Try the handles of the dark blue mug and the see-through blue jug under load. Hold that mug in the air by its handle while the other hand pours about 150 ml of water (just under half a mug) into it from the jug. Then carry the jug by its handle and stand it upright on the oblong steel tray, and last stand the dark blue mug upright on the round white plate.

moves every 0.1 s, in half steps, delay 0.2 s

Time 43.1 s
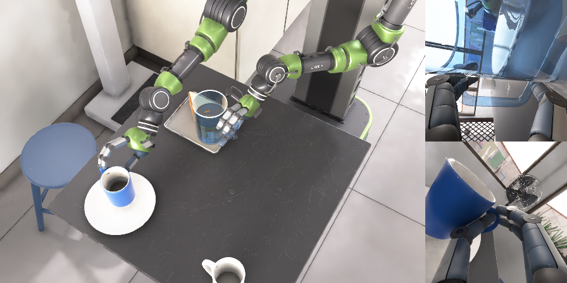C556 R421775416429501430456422544000t500492645i512508646m488510646e504737529 L501782448436512424499599517084t500562646i512461646m488461647e619761514

hold
hold
hold
R505498503497502499500 Lt500481502i500511500m500509500
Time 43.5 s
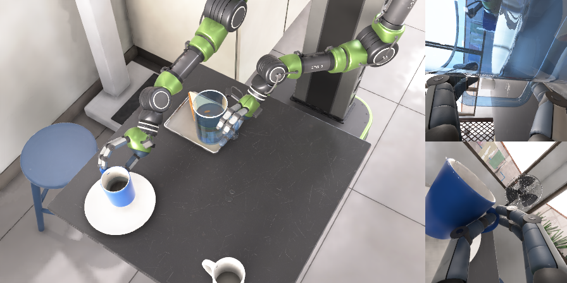C556 R421775416429501430456422544000t500492645i512508646m488510646e504737529 L501782448436513424499598517083t500562646i512461646m488462646e620761514

R505504503496504499500 L503498501500500500500t500492501i500505500m500504500
R508508504496504499500 Lt500501500i500499500m500499500
R506508505496506499500 L503500501t500502500i500498500m500498500
R508508504496506499500 L503498501500500500500t500502500i500497500m500497500
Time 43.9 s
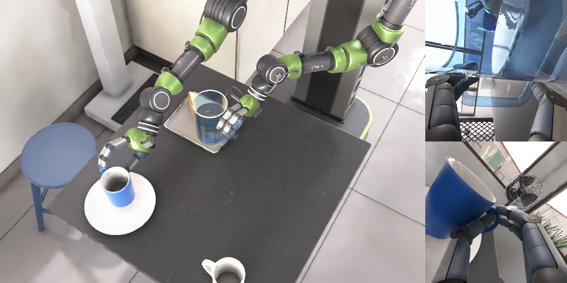C556 R421776416428500430456422545000t500492645i512508646m488510646e504737529 L501782448436512424499599517084t500562646i512461646m488462646e620761514

R508510504496506499500 Lt500502501i500497500m500497500
R508508504496504499500 L503496501t500509500i500483500m500483500
R506510505496504499500 L506496505t500510501i500475500m500475500
R506508505496504499500 L517494520t500512499m500473500
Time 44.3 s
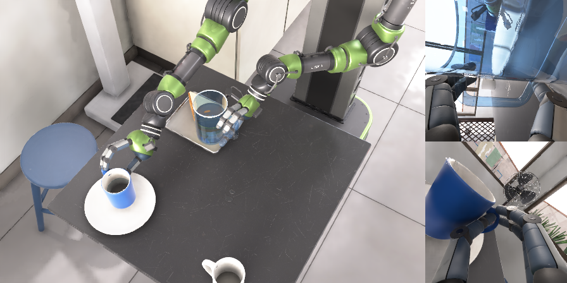C556 R421778417426499433458423548000t500492645i512508646m488510646e505737529 L501782448436512424499599517091t500566645i512457646m488458646e619761514

R506508505496504499500 L533496538t500512497i500487500m500486500
R506506505 L545496551t500512495i500497500m500497500
R506504505 L553494557t500512494
R505502503 L557486553t500512494
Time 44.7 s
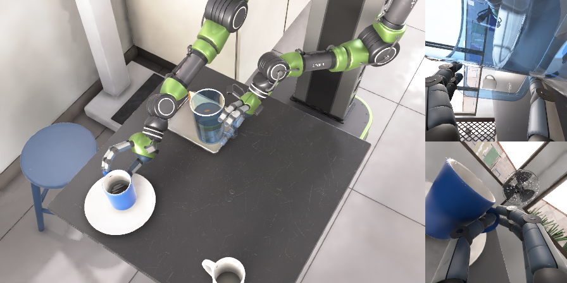C556 R422781417424498435459424550000t500492645i512508646m488510646e505736527 L504781452436511424498599516121t500570649i512433646m488431646e624761516

R503502501i500486493m500477487 L558478545t500511494
R503502501501500502500 L565464532
R503500501504500505500 L571448520t500500499
R505498503507500508500 L577436511t500494502
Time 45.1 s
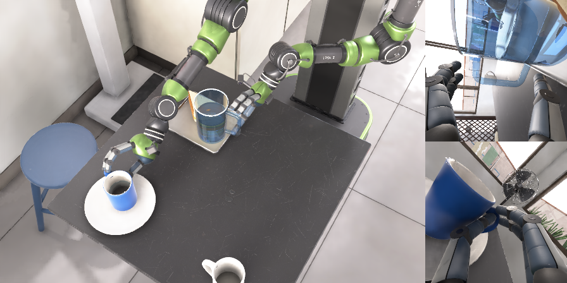C556 R422783418424498435459424551000t500492645i512508646m488510646e504736527 L512779460436512424499599517126t500580644i512433646m488433647e632762519

R505498503509500508500 L575436506500500500500t500492503
R503498503506500506500 L554454504t500492502
L530476501t500492501
Lt500492501
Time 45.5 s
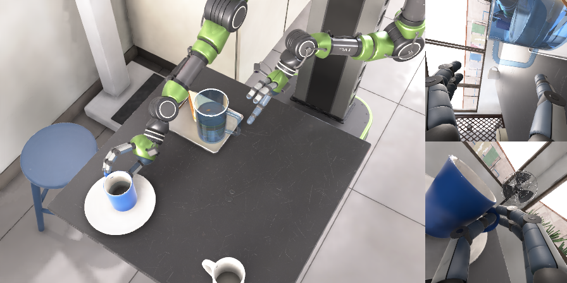C556 R422783417424497435462421548000t500492645i512508646m488510646e504735526 L524769462436513424499599517126t500578644i512433646m488433647e642762521

hold
hold
hold
hold
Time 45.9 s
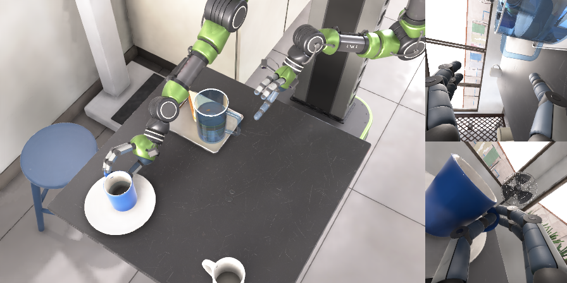C556 R422783418424496435464419547000t500492644i512508646m488510645e504735526 L528767462436513424499599517118t500568645i512433646m488433647e645762522

hold
L498500501
hold
R503498501
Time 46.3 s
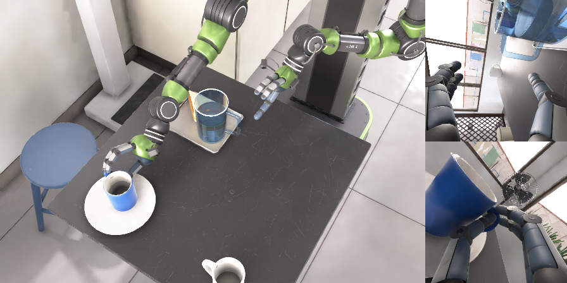C556 R422783418424496435464419547000t500492644i512508646m488510645e504735526 L528767462436513424499599517117t500568646i512433646m488433647e645762522

L501500502
hold
hold
R501498504502500499500t500511495i500492496m500488494
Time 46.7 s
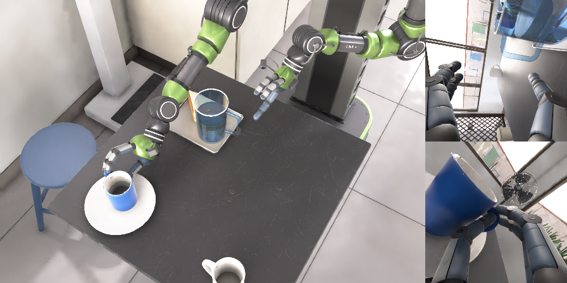C556 R422783418424496435464419547000t500492644i512509646m488510645e504735526 L527767462436512424499599517117t500568646i512433646m488433647e645762522

Rt500499500i500499500m500499500
R499498509t500498500i500501500m500501500
R497496511t500497500i500502500m500502500
R507496521t500497500i500503500m500503500
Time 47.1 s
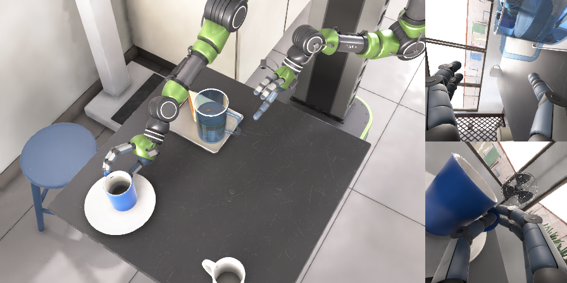C556 R422783418424497435464419546001t500492644i512510646m488511646e504735526 L527767462436513424499599517117t500568646i512433646m488433647e645762522

R517492528t500491500i500508500m500508500
R525486540t500488500i500510500m500508500
R523472547t500490501
R513458555t500495501m500504501
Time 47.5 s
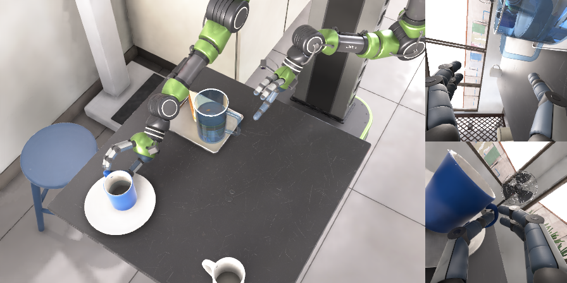C556 R422783420424498435463419546009t500487645i512513647m488514646e506739530 L527767462436513424499599517117t500568646i512433646m488433647e645762522

R505444561
R500434565
R497432564
R497448545
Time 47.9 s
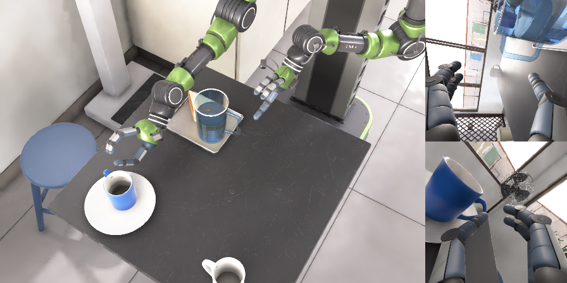C556 R425777429424498435463419546026t500478646i512521647m488521647e513748541 L527767462436513424499599517117t500568646i512433646m488433647e645762522

hold
R500490508
hold
hold
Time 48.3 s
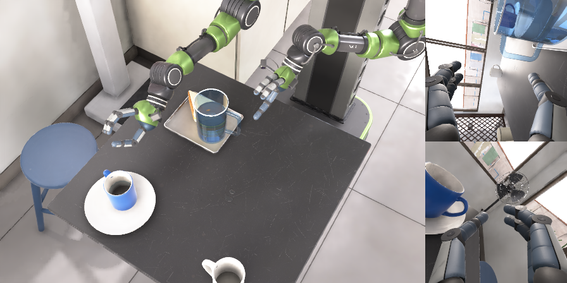C556 R424768437424498435463419546026t500478646i512521647m488521647e516752548 L527767462436512424499599517117t500568646i512433646m488433647e645762522

hold
hold
hold
hold
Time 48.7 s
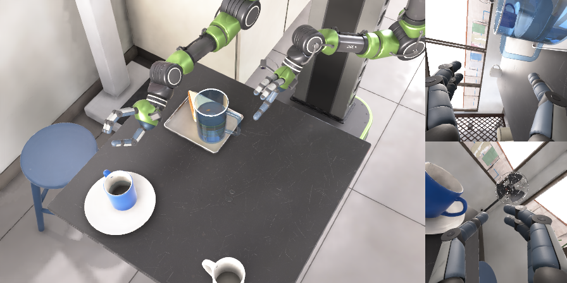C556 R424768438424497435463419546026t500478646i512521647m488521647e516752548 L527767462436513424499599517117t500568646i512433646m488433647e645762522

hold
hold
hold
hold
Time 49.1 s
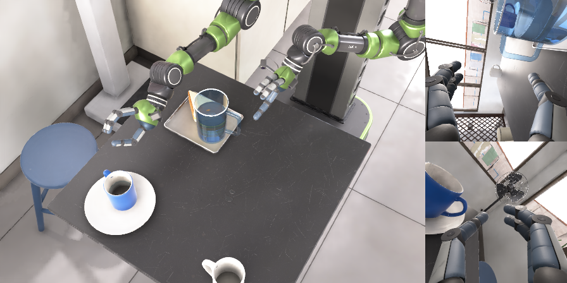C556 R424768438424497435463419546026t500478646i512521647m488521647e516752548 L527767462436513424499599517117t500568646i512433646m488433647e645762522

hold
hold
hold
hold
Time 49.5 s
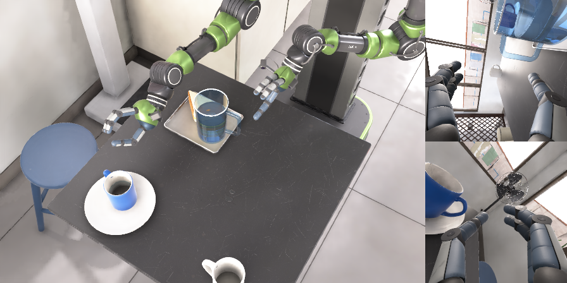C556 R424768438424497435463419546026t500478646i512521647m488521647e516752548 L527767462436513424499599517117t500568646i512433646m488433647e645762522

hold
hold
hold
hold
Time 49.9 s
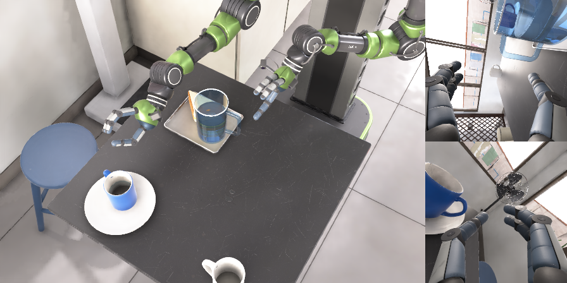C556 R424768438424497435463419546026t500478646i512521647m488521647e516752548 L527767462436513424499599517117t500568646i512433646m488433647e645762522

done
